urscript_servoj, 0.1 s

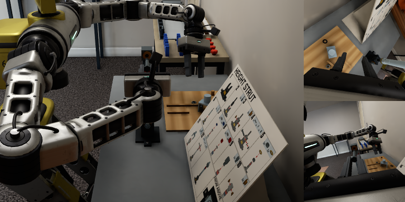R joints 22 80 -29 127 -12 48 -90, 322 -130 291, 1 100 0, 100 -1 0, 16. L joints 83 44 -80 91 -72 73 -11, 488 110 173, -1 -54 -84, -82 -48 32, 48. Torso joints 335. Base. Camera 308 -1038 669, 3 89 -46, 100 -3 0
servoj([0.3791, 1.3878, -0.5122, 2.2103, -0.2143, 0.8421, -1.5706]) # right
rq_move(218) # right
servoj([1.4440, 0.7662, -1.3880, 1.5861, -1.2556, 1.2665, -0.1931]) # left
rq_move(145) # left
set_torso([0.335])
set_base([0.000, 0.000, 0.0000])

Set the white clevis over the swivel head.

servoj([0.3775, 1.3877, -0.5126, 2.2092, -0.2127, 0.8433, -1.5731]) # right
rq_move(254) # right
servoj([1.5338, 0.5934, -1.5383, 1.4224, -1.4399, 1.3960, 0.0608]) # left
